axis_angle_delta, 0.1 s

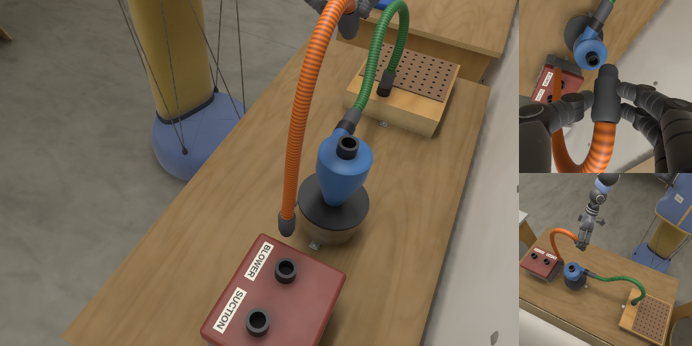R 930 -243 552, 48 -3 -87, 58 76 30, 27, tips 0 -25 176, 15 23 177, -15 27 178. Base. Camera 1300 -776 904, -45 42 -79, 67 74 1

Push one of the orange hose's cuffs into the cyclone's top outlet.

position: 4.7 -2.3 0.8; rotation: -0.70 -0.68 0.20 7.6; gripper: 1.2; thumb: 0.0 3.1 -1.4; index: 0.0 -2.4 -0.9; middle: 0.0 -2.8 -1.1
base: 0.0 0.0 0.0
